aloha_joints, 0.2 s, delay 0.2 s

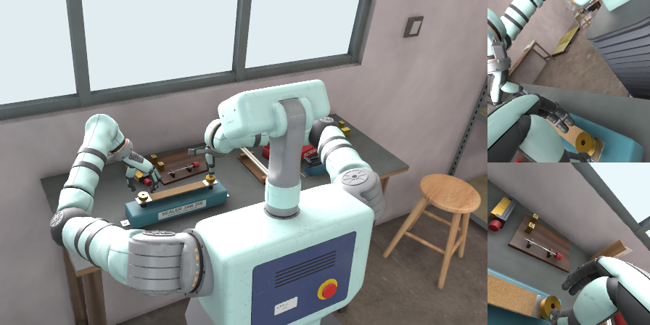R joints 85 45 -68 108 91 -121 139, 531 -100 965, 0 0 -100, 93 -36 0, 30, tips 13 21 104, 18 62 105, 3 65 105. L joints 67 34 -29 74 138 -126 -24, 526 111 961, 0 -1 -100, 42 91 -1, 38, tips 12 -14 104, 18 -65 105, 4 -65 105. Torso joints 228. Base. Camera -503 450 1787, 70 -45 -56, -49 -87 9
[1.170, 0.591, -0.512, 1.298, 2.408, -2.200, -0.414, 0.48, 0.012, -0.014, 0.104, 0.018, -0.065, 0.105, 0.004, -0.065, 0.105, 1.477, 0.793, -1.185, 1.892, 1.597, -2.115, 2.429, 0.38, 0.013, 0.021, 0.104, 0.018, 0.062, 0.105, 0.003, 0.065, 0.105, 0.228, 0.000, 0.000, 0.000]

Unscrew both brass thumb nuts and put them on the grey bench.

[1.157, 0.561, -0.526, 1.254, 2.396, -2.228, -0.489, 0.47, 0.012, -0.014, 0.104, 0.018, -0.065, 0.105, 0.004, -0.065, 0.105, 1.479, 0.746, -1.254, 1.839, 1.610, -2.155, 2.593, 0.48, 0.012, 0.014, 0.105, 0.018, 0.065, 0.106, 0.003, 0.065, 0.105, 0.228, 0.000, 0.000, 0.000]
